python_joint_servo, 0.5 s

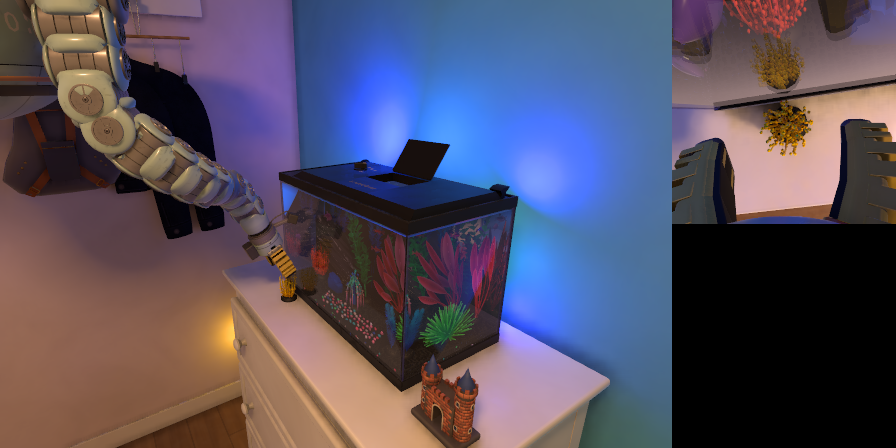R joints -118 1 22 15 25 -20 62, 378 343 59, 30 30 -91, 71 -71 0, 64. Torso joints 940. Camera 735 -507 482, -23 92 -32, 97 23 -2
arm.servo_j([-2.061, 0.010, 0.391, 0.270, 0.434, -0.341, 1.091])
arm.gripper.move(0.064)
torso.move(0.940)

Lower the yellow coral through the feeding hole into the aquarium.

arm.servo_j([-2.111, 0.080, 0.348, 0.145, 0.405, -0.247, 0.911])
arm.gripper.move(0.063)
